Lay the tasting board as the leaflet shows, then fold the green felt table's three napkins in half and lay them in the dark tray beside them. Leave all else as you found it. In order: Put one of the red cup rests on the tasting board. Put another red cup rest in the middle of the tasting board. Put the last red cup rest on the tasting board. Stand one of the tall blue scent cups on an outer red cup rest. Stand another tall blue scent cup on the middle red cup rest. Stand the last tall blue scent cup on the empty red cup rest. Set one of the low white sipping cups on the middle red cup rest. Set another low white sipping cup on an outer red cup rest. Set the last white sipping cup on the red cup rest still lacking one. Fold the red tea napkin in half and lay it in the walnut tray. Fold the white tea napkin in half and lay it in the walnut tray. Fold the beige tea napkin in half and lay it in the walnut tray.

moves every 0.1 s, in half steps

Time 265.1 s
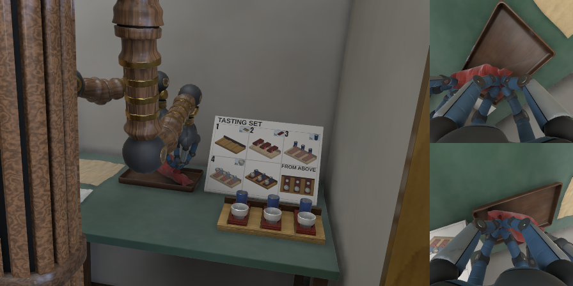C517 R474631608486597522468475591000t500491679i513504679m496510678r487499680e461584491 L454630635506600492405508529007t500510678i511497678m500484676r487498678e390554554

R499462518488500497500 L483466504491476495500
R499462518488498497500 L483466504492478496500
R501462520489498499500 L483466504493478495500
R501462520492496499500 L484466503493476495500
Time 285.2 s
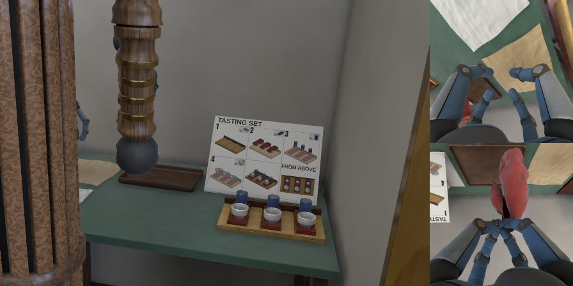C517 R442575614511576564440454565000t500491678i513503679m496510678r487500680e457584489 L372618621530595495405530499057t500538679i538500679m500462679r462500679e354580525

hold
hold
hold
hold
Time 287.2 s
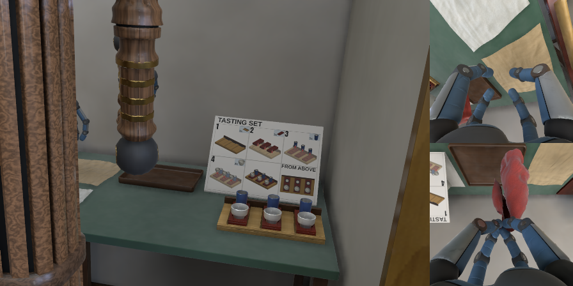C517 R442575614511576564440454565000t500491678i513503679m496510678r487500680e457584489 L372618621530595495405530499057t500538679i538500679m500462679r462500679e354580525

hold
hold
hold
hold
hold
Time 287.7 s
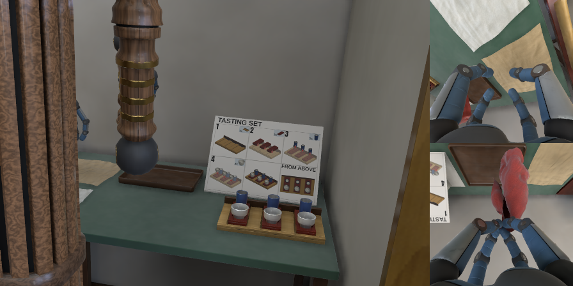C517 R442576614511576564440454565000t500491678i513503679m496510678r487500680e457584489 L372618621530595495405530499057t500538679i538500679m500462679r462500679e354580525

hold
hold
hold
hold
L503498497502504499500t500503500i503500500m500498500r497500500
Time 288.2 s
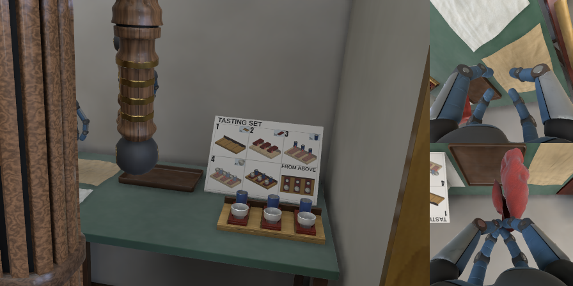C517 R442576614511576564440454565000t500491678i513503679m496510678r487500680e457584489 L372618621530595495405530499057t500538679i538500679m500462679r462500679e354580525

L503498497503508497500t500508500i508500500m500492500r492500500
L502500499505514496500t500513500i513500500m500487500r486500500
L500500500506518495500t500516500i517500500m500483500r483500500
L503502500509522495500t500514500i515500500m500485500r485500500
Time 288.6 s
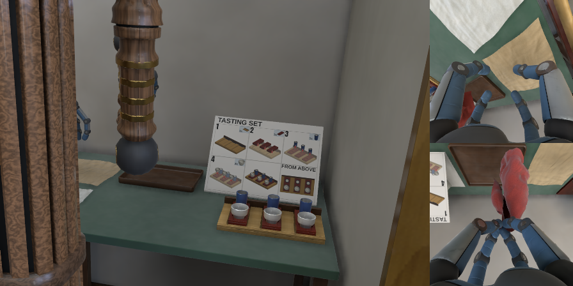C517 R442575614511576564440454565000t500491678i513503679m496510678r487500680e457584489 L372618621532594495406533510082t500551679i550500679m500450679r450500679e354580525

L503502500509526495500
L504502499511528494500
R500498497 L506500501511526494500
L503502500511526494500
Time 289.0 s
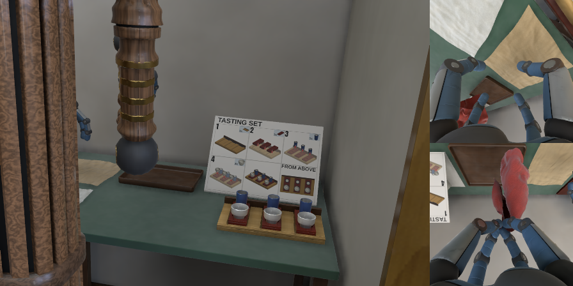C517 R442575614511576564440454565000t500491678i513503679m496510678r487500680e457584489 L373619622535593495412535531100t500559679i559500679m500441679r441500679e353580525

L503502500509526492500
L503502500509526492500
L504500502511528494500
L504502502511528494500
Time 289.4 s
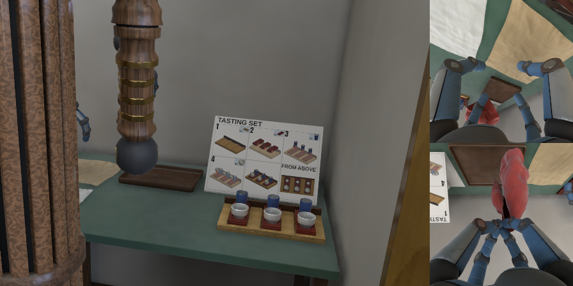C517 R442575614511576564440454565000t500491678i513503679m496510678r487500680e457584489 L374619622539592494422536551100t500560679i560500679m500440679r440500679e352580526

L506502501509526495500
L503500500509522495500
L503500500509518495500
L502500499505514496500
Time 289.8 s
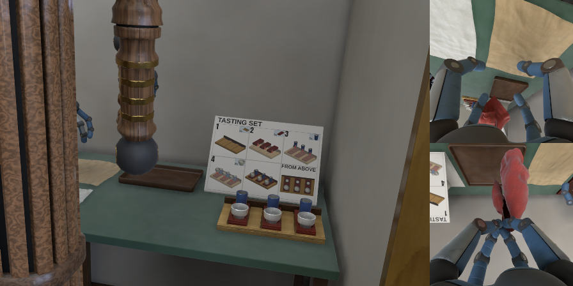C517 R442575614511576564440454565000t500491678i513503679m496510678r487500680e457584489 L375620623541591493434535566100t500560679i560500679m500440679r440500679e352580526

L502500499503510497500
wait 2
L500498497500500500500
hold
Lt500497500i498500500m500503500r502500500
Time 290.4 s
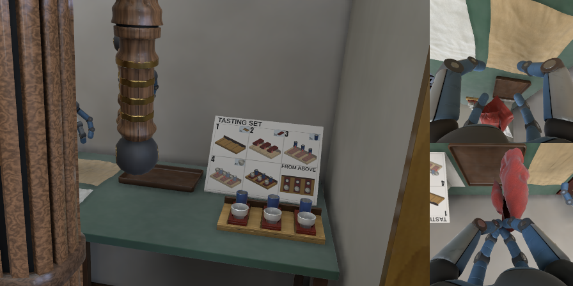C517 R442575614511576564440454565000t500491678i513503679m496510678r487500680e457584489 L375620623542590492437535570100t500559679i560500679m500440679r440500679e352580527

R502498499500498500500 L503496495499498498500t500492500i492500500m500508500r508500500
R503498497500494500500 L507496492496494498500t500488500i488500500m500512500r512500500
R506498498500490500500 L507494489495490497500t500488500i488500500m500512500r512500500
R506498498500488500500 L510492487492486493500t500488500i488500500m500512500r512500500
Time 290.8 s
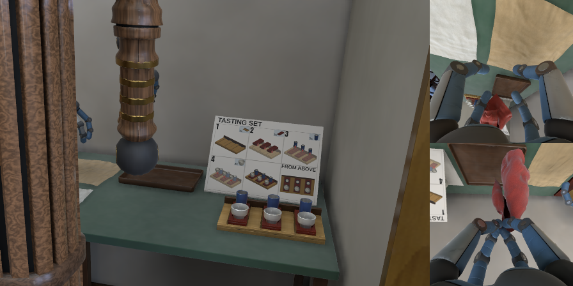C517 R443575614507577564436454562000t500491678i513503679m496510678r487500680e457584489 L376619622544589492434538565074t500546679i548500679m500453679r452500679e352580526

R507498497500484500500 L513492484489482493500t500493500i489500500m500511500r511500500
R509498498500482500500 L516490482488480492500t500495500i495500500m500505500r505500500
R510498500500482500500 L515490480488480492500t500496500i495500500m500505500r505500500
R509498498500482500500 L515490480487480490500t500494498i493500497m500508497r507500497
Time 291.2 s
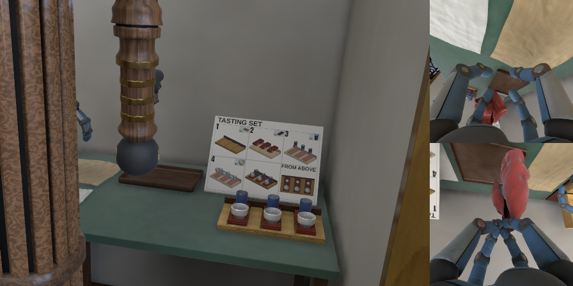C517 R444575614499577564429455554000t500491679i513503679m496510678r487500680e458585488 L380617618551586491428548551058t500538679i539500679m500461679r461500679e351581523

R509500498500480500500 L516490482487478490500t500498500i498500500m500502500r502500500
R510500500501480502500m504464471 L515490480487478490500t500496499i494500498m500506498r506500498
R510498500501480502500 L515488480488480492500t500491497i488500496m500512496r512500496
R510498497500480500500 L516488482488480492500t500502501i502500501m500498501r498500501
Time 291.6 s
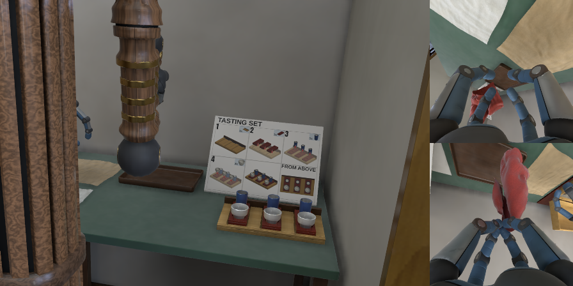C517 R446575615489577563422454542000t500491679i513503679m496510678r487500680e459585487 L384615615558581492425556534041t500531676i530500675m500471676r470500675e349582519

R509498498500482500500 L515490480487480490500
R510498500500482500500 L515490480487480490500r492500503
R510498500500480500500 L515490480487478490500
R509498498500480500500 L515492480487478490500
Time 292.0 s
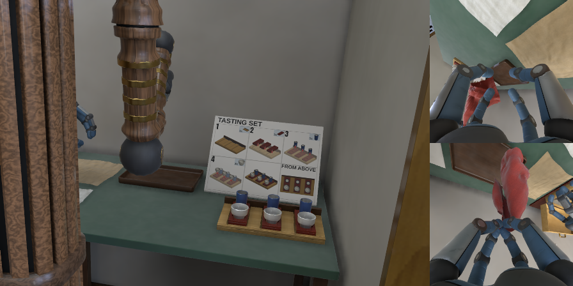C517 R447575615480577561416454530000t500491679i513503679m496510678r487500680e460584489 L387613611564576495425564515055t500538679i538500679m500463679r463500678e346584514

R509498498500480500500 L516490482488480492500
R510500500500480500500 L517490479488480492500
R508500501500482500500 L515490480487480490500
R507498499500482500500 L515490480487480490500
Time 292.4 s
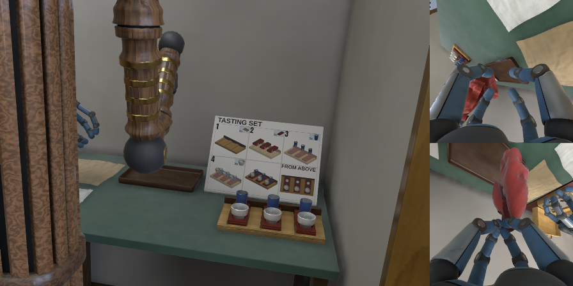C517 R449575615472577557413454518000t500491679i513503679m496510678r487500680e462584491 L391611607569572498428569497056t500538679i538500679m500463679r463500678e342585508

R509498498500480500500 L516490482488478489500
R510498500500480500500 L516490482490478490500
R510498500500480500500 L515492480488480492500
R510498500500480500500 L516492482487480490500
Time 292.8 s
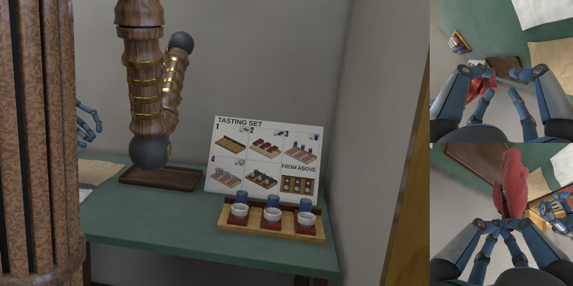C517 R451575615463577553411454505000t500491679i513503679m496510678r487500680e465583495 L395609604574567503435573479056t500538679i538500679m500463679r463500678e337585501

R508498501500482500500 L517492483487480490500
R507498499500482500500 L521492481488480489500
R507500499500480500500 L525492480488480489500e469498471
R509498498500480500500 L527492479487482487500
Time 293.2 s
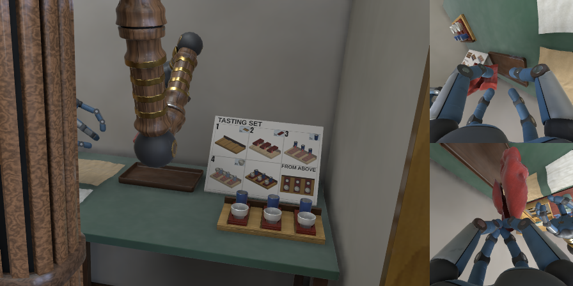C517 R452575615456577547411454492000t500491679i513503679m496510678r487501680e467582499 L400608600578562508445574463056t500538679i538500679m500463679r463500678e331585494

R510498500500480500500 L528492480486482486500
R508498501500482500500e523492520 L529494482486482486500
R508498501500482500500 L532494482487482487500
R510498500500480500500 L532494482487482487500
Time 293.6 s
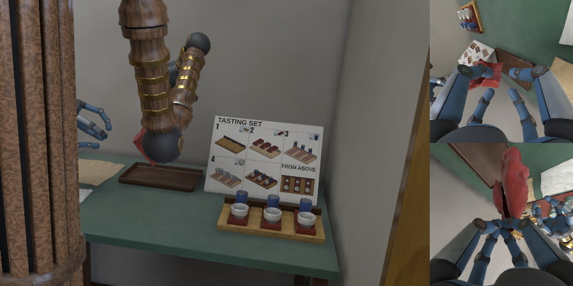C517 R454575616450577540413454479000t500491679i513503679m496510678r487501680e471581503 L407606597582556513458574448056t500538679i538500679m500463679r463500678e326584488

R507498499500480500500 L531494481487482487500
R507498499500480500500 L529494482487482487500
R507500499500480500500 L530494483486482486500
R508498501500482500500 L532496482486482486500
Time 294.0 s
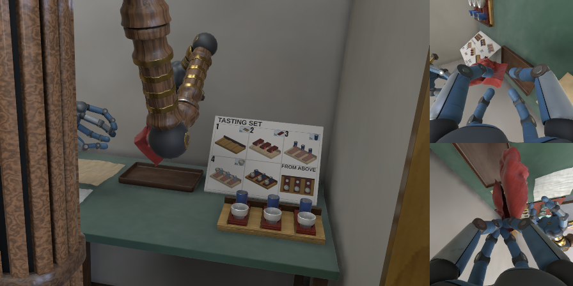C517 R455575616444577532418454466000t500491679i513503679m496510678r487501680e475579508 L414605594585549519473571435056t500538679i538500679m500463679r463500678e323583482

R507498499500482500500 L532496482487482487500
R507498499500480500500 L531494481487482487500
R506498501500482500500 L527494483488484489500
R506498501500486500500 L523496487491486492500
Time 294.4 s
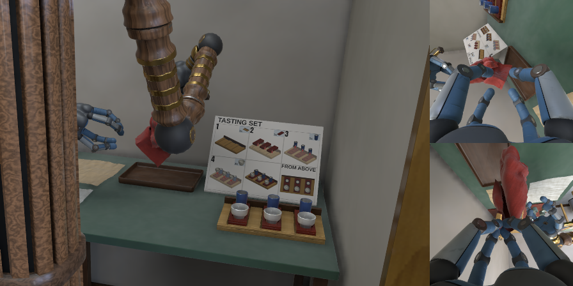C517 R457575616440577524423454456000t500491679i513503679m496510678r487501680e478576512 L421604591586544526488566426056t500538679i538500679m500463679r463500678e320582477

R504498499500490500500 L515498490492490493500
R503500497502494499500 L511496491495494494500
R500498497502496499500
hold
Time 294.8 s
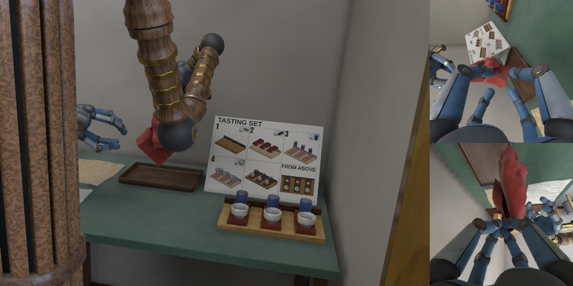C517 R458575616440577522425455452000t500491679i513503679m496510678r487501680e479576514 L423603590586542528493564424056t500538679i538500679m500463679r463500678e319582475

L499498498500500500500
hold
hold
R499498498
